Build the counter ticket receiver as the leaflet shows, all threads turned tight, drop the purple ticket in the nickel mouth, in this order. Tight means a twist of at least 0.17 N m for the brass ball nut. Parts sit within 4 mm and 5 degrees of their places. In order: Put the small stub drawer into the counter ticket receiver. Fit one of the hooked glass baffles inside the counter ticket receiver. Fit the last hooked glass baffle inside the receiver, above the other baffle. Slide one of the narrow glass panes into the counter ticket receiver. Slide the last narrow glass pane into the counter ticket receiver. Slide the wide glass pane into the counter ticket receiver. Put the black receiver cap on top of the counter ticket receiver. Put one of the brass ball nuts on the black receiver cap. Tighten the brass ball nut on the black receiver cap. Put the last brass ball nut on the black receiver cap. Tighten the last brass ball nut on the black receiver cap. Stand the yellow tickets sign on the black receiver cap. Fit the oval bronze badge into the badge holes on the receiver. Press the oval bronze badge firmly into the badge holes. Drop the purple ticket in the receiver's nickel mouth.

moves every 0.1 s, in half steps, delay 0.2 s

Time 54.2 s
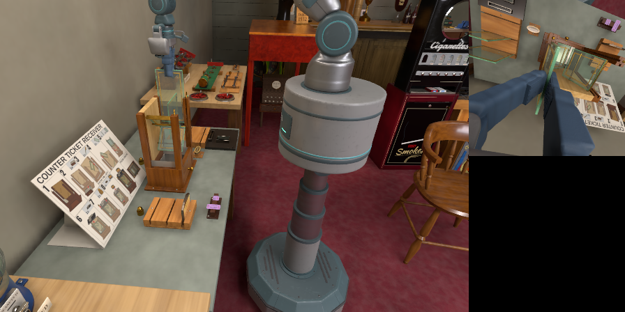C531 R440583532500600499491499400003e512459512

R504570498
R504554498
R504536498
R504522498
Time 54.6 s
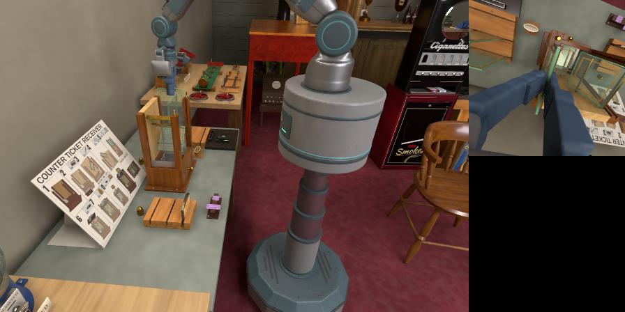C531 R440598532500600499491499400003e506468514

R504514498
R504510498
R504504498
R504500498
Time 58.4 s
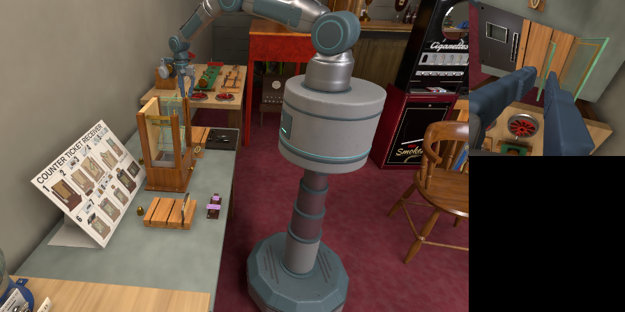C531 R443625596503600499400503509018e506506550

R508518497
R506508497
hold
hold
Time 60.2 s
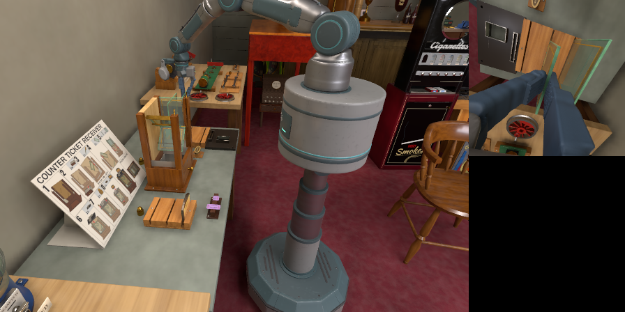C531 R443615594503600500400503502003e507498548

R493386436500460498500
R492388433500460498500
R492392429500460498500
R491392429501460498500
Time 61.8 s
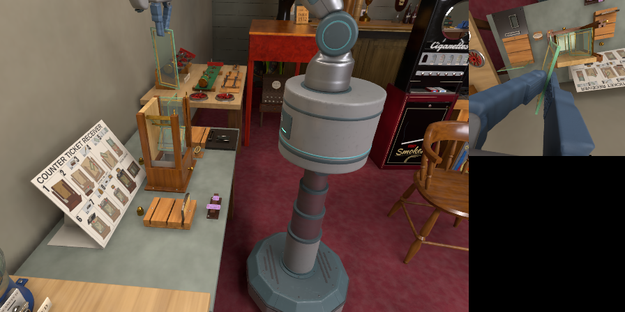C531 R436536529502600504452505412003e525446504

R505478373496472500500
R505484378494470500500
R506494387494470502500
R505504408494474501500
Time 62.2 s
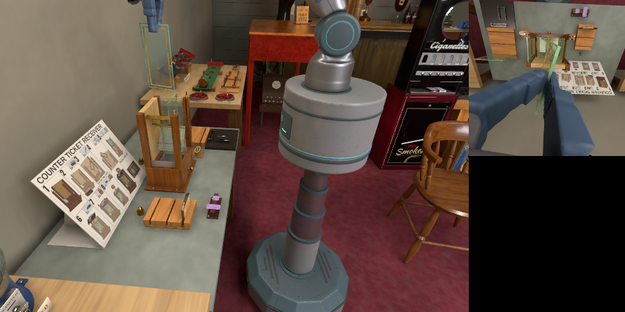C531 R436531503501600501472502404003e528443494

R506516436496480501500
R503522465498486500500
R501524488
R502520500
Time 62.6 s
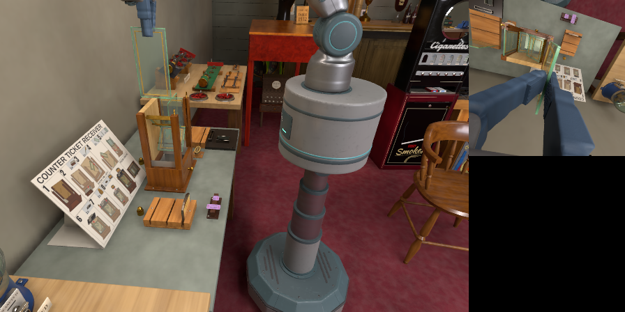C531 R437534485500600499490499401003e528442489

R502514504
R504506502
hold
hold
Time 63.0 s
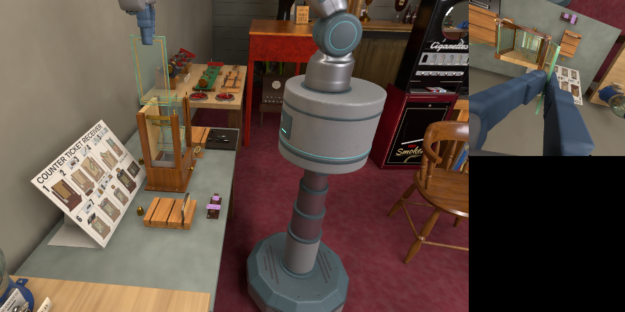C531 R437538484500600498491498400003e527443489

hold
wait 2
R502496504
hold
hold
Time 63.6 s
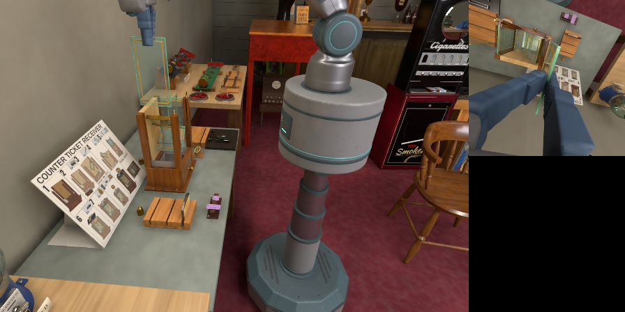C531 R437538485500600498491499400003e527443489

hold
R500514502
R498530504
R500532504502500498500
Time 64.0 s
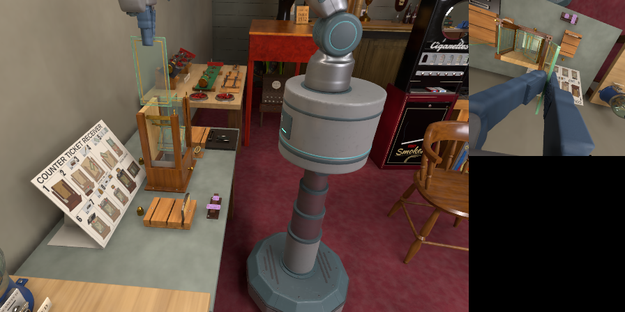C531 R436541485500600498491499400003e527444489

R502524502
R504518500
R504512500
R502508500
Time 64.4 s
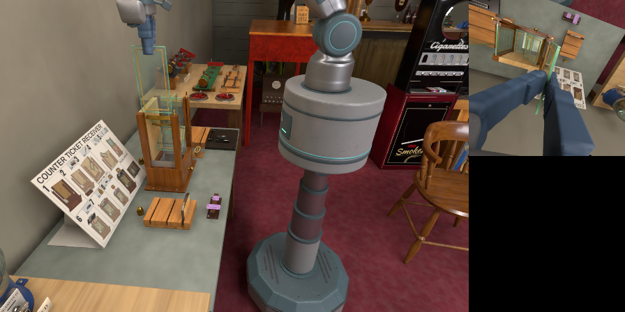C531 R436546485501600499491499400003e524446489

R502508500
R502504500
hold
hold
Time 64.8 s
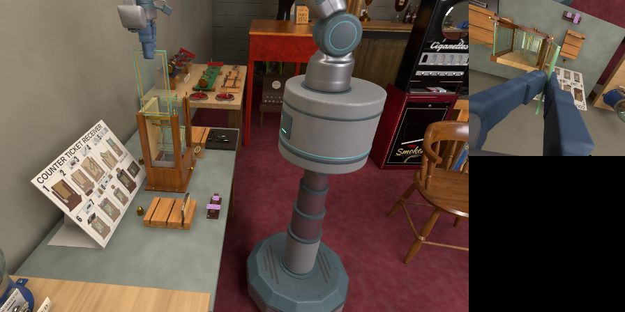C531 R436549485501600499491499400003e523446489

R504520500
R504548500
R502572500
R502582500
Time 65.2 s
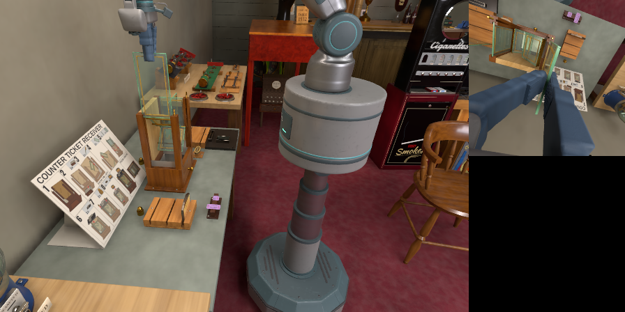C531 R436554485501600499491499400003e522448489

R504588500
R504586500
R504586500
R504586502
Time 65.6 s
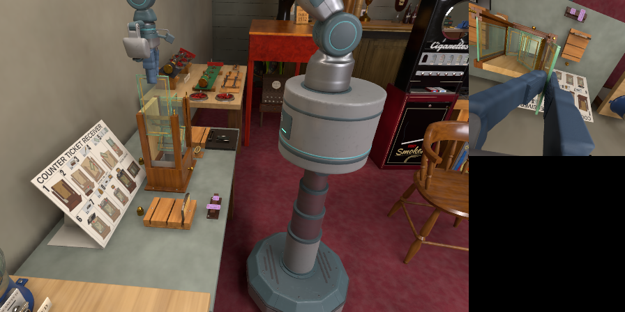C531 R436576485501600499491499400003e514454488

R504586502
R504582500
R504570500
R504556500
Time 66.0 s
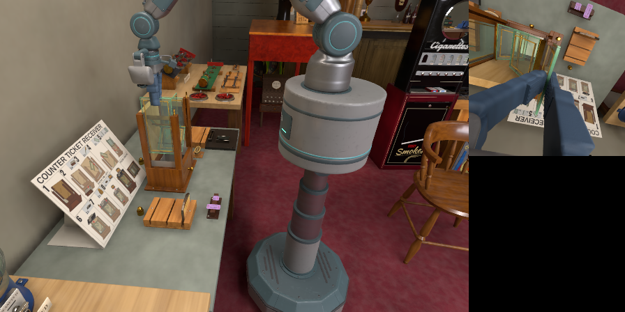C531 R436593485501600499491499400003e506463488

R504538500
R504522500
R504514500
R504510500
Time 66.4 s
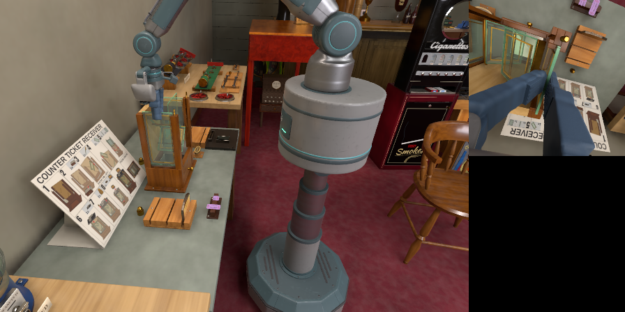C531 R436603485501600499491499400003e502469488

R504504500
hold
hold
R504502500500500500510
R504502500500500500507
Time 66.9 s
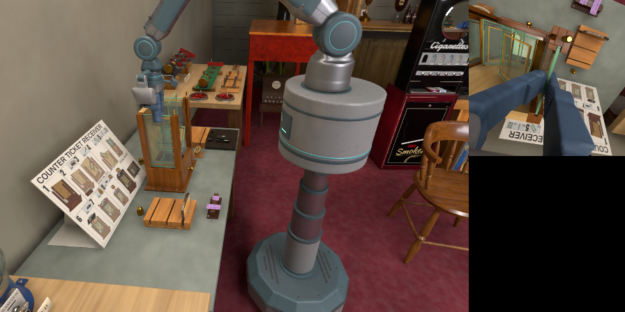C531 R436604485501600499491499400003e501470488

hold
hold
R502488504
R502468502
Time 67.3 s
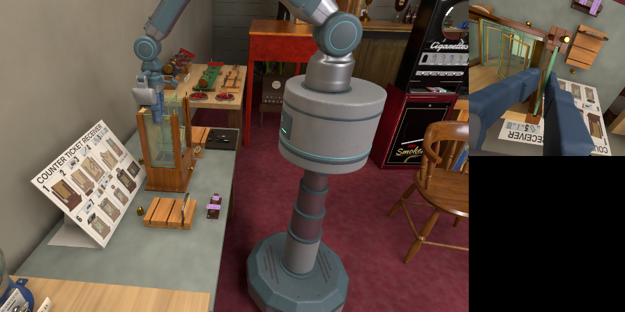C531 R436605485501600499491500400012e501470488

R501444510498494500500
R500428522496482500500
R500434556498468500500
R497448594498456500500
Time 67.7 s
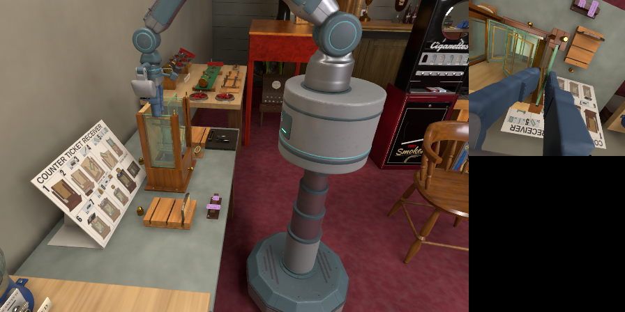C531 R436595487501600498497498400013e505465490

R495468618500450500500
R493478626500450500500
R495482626500450500500
R495484627502452501500
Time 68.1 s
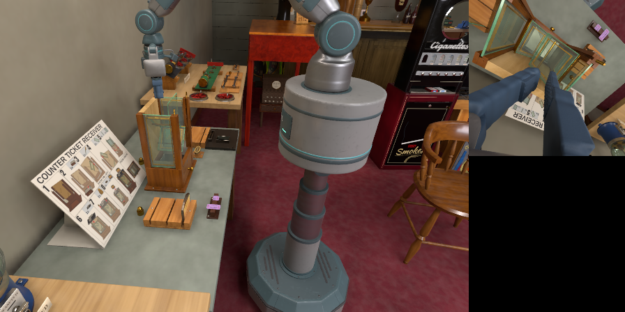C531 R435587510502600497532496405013e508462502

R497486625504452502500
R494486625503452504500
R495484625502452504500
R496484624503452503500
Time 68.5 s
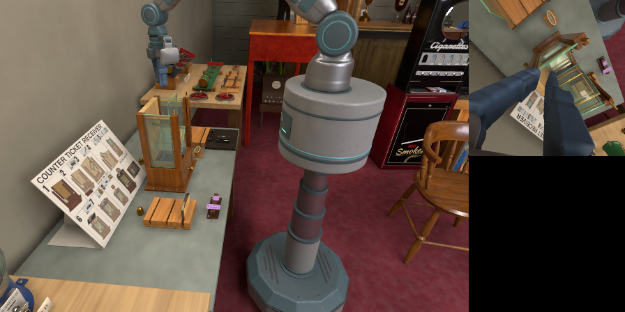C531 R433584538501600497563497423013e508466516

R496484623504452501500
R495486624504454502500
R497486624502454503500
R496486625502452503500
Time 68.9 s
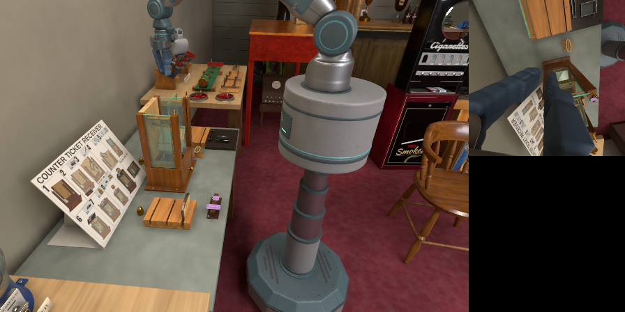C531 R431582565501600498587499450013e508474529

R496486614504454503500
R497488599505460502500
R499490575505470503500
R501492551503480504500
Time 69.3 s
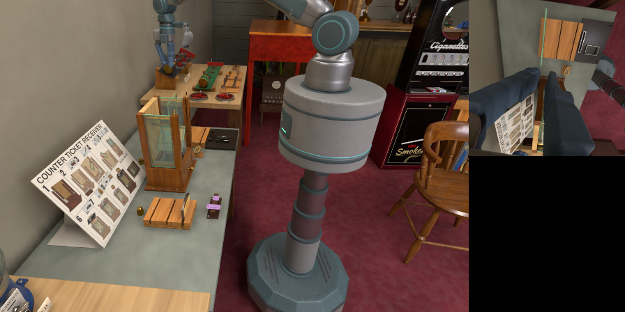C531 R430579593499600499599501484013e508487542

R502494526503488504500
R503496510502496502500
hold
hold
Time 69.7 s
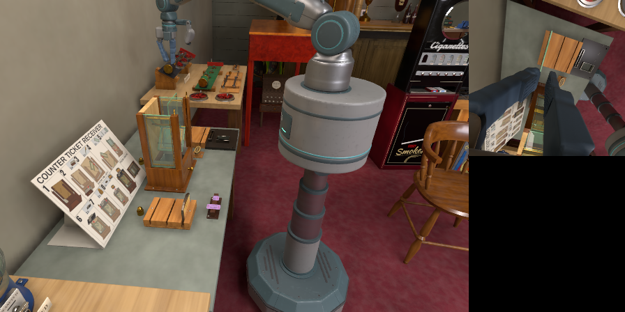C531 R430579598498600500600502492013e508492545

hold
hold
R503494494
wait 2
R504498496
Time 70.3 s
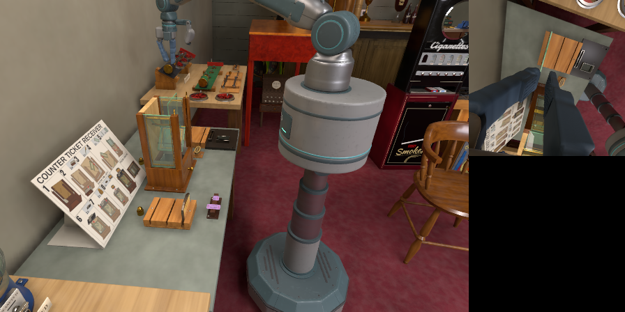C531 R430579598498600500600502491013e508491545

hold
hold
R504500498
R504508498e496526502
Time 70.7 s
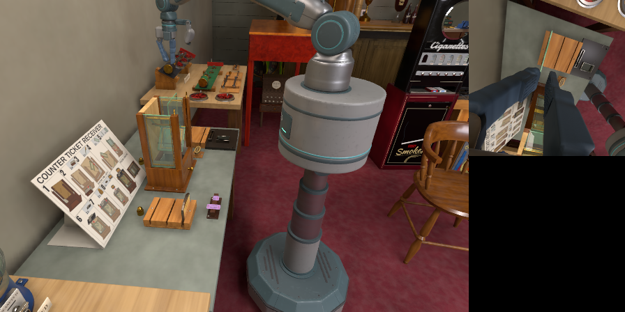C531 R429579598498600500600502491013e508491545

R504522498e496540502
R504536498e496552502
R504544498e496556502
R504552498e494560503
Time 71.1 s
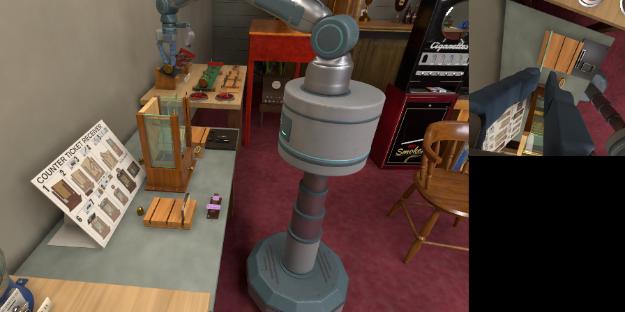C531 R430585598498600500600502491013e508496545

R504544498e496556502
R504540496e496554502
R504536496e496554500
R504540496e496558502
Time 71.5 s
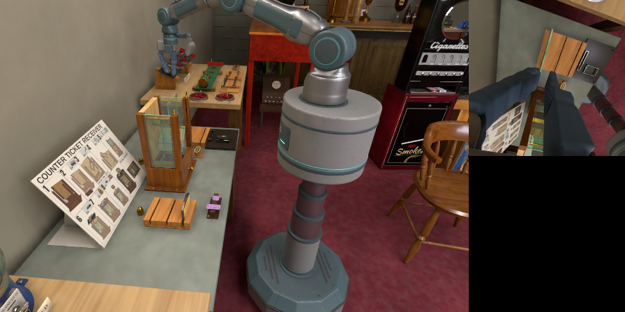C531 R430595598498600500600502491013e508506545

R502542498e496558502
R502542498e496556502
R504536498e496552502
R504536498e496552502
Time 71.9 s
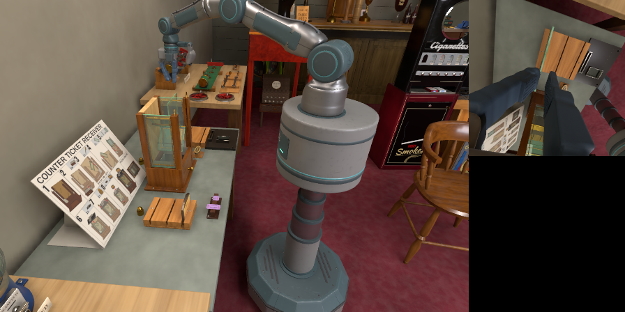C531 R429606598498600500600502491013e508516545

R504536498e496552502
R504534498e496550502
R504530498e498548500
R504520498e498544500
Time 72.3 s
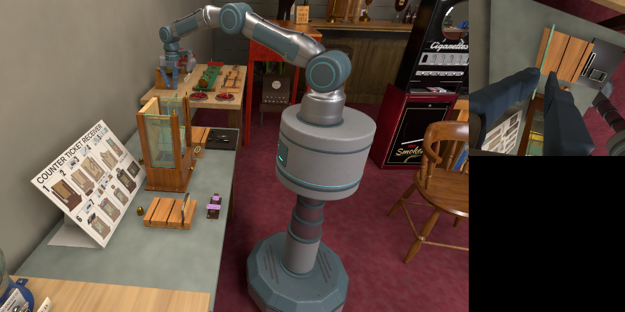C531 R430613598498600500600502491013e508524545

R502508498
hold
hold
hold
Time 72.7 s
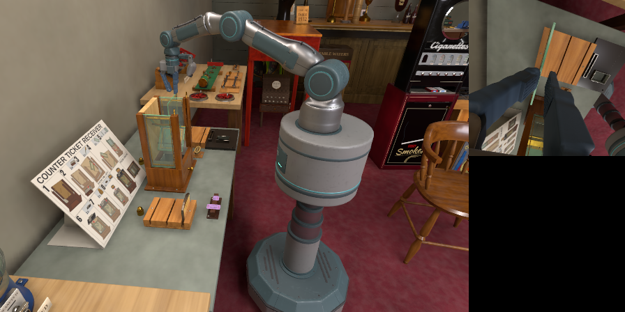C531 R429616598498600500600502491013e508528545

hold
R498520496
R492542495
R492550497
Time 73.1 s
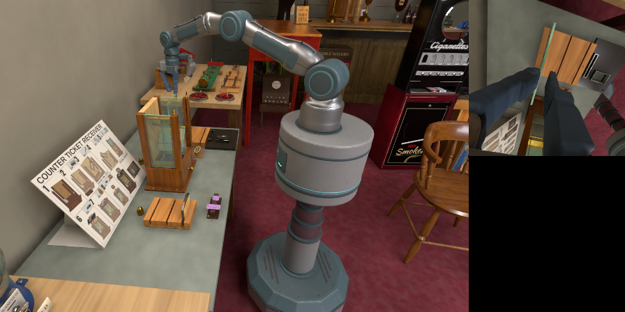C531 R429617598498600500600502491013e507530545

R496544498
R500532498
R500522496
hold
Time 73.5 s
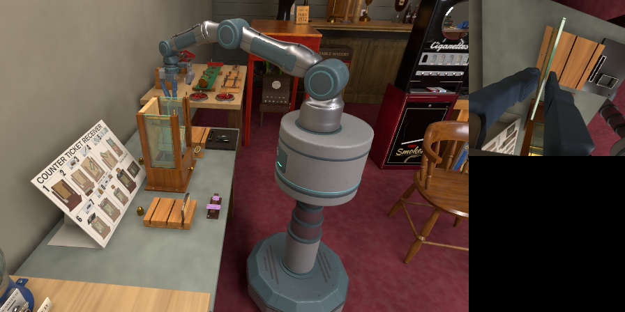C531 R427628597498600500600502491013e505537546

R502502498
hold
hold
R504496498500500500487
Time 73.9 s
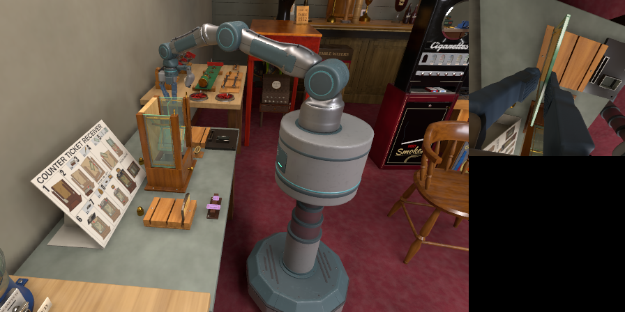C531 R427629597498600500600502491013e505538546

hold
hold
hold
hold
hold
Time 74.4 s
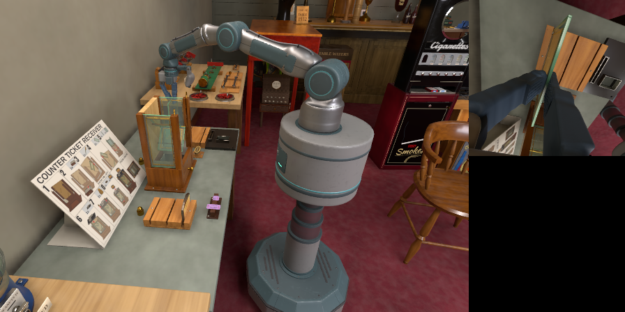C531 R427629597498600500600502491003e505538546

R502492498
R502478498
R504460498
R507438493502498500500
R511422487502494498500
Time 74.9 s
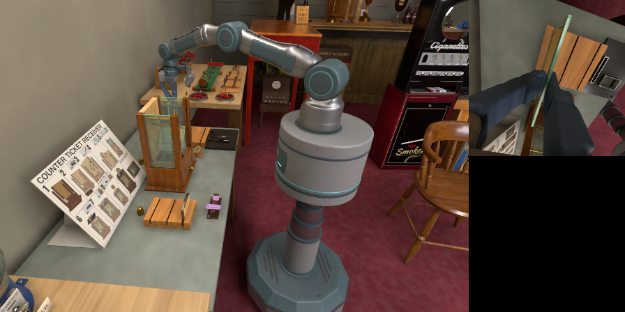C531 R427627597498600500600502491003e505537546

R526408470502488496500
R541404453502482494500
R554402438502478494500
R556404432502478492500
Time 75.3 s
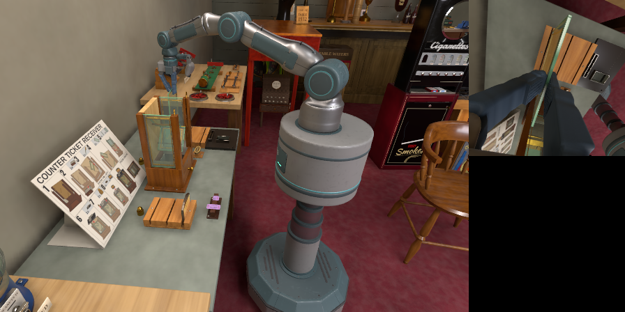C531 R430611594500600501600500498003e509520541

R559408430500480492500
R558412431499482492500
R559412429499482494500
R558412426501482494500
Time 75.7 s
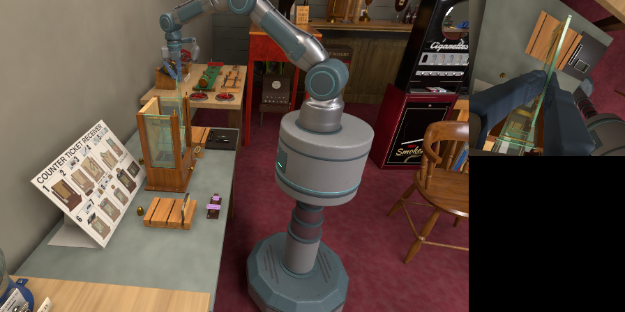C531 R444590578506600503599494515003e519498530

R557412423501486494500
R553412422499490494500
R545414418500498494500
R537416415499504496500
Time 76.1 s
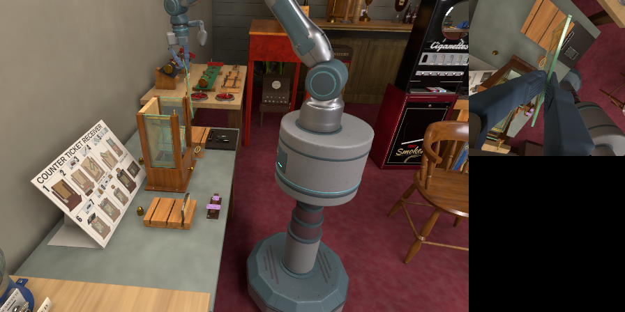C531 R455572562509600504596490525003e532482518

R528416408499510498500
R522416406500516500500
R514418403500520500500
R507418402500522502500
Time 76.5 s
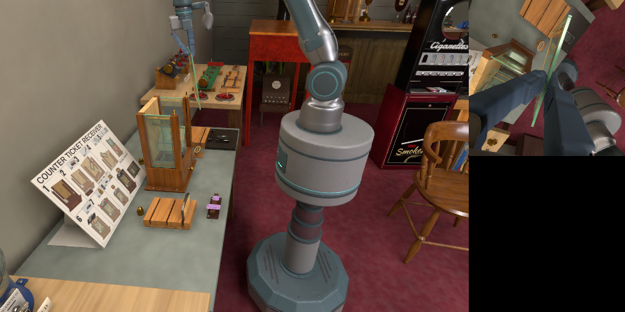C531 R461557546511599503597488520003e543473507

R497420400499524504500
R489426400497524506500
R480440405497520508500
R474458413498516510500
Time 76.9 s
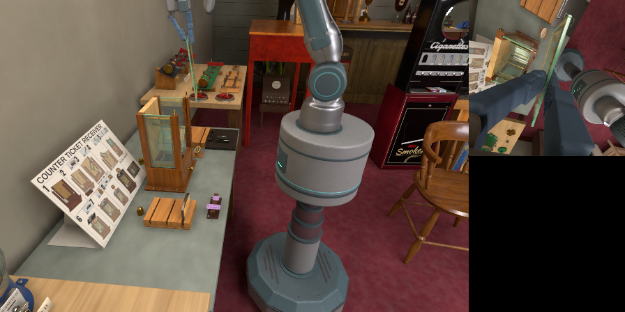C531 R462538523509600502600491502003e548469500

R475482432498512510500
R480502455498510508500
R491516479
R498520494
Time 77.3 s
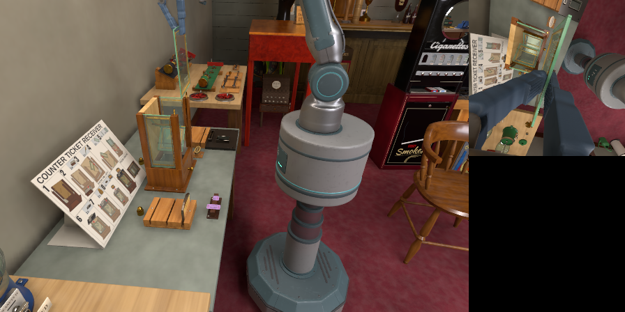C531 R457534509503600501600497493003e549469495

R502514500
R504508500
hold
hold
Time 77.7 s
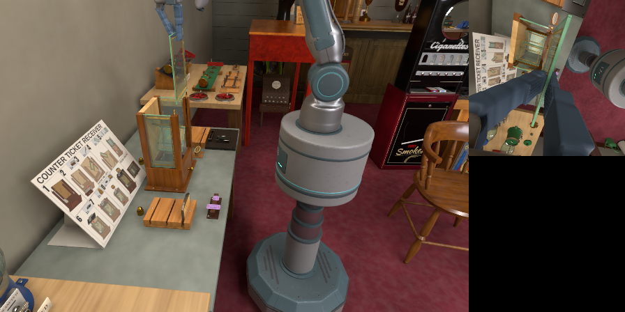C531 R456539507502600500600498491003e549469495

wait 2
R502496500
hold
R502496500
R502496500
hold
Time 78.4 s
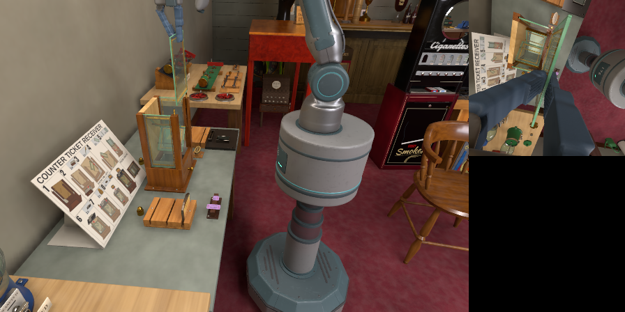C531 R456539508502600500600498491003e549469495

hold
R498512500500500502500
R494528501
R496530500
R498524498
R502516498
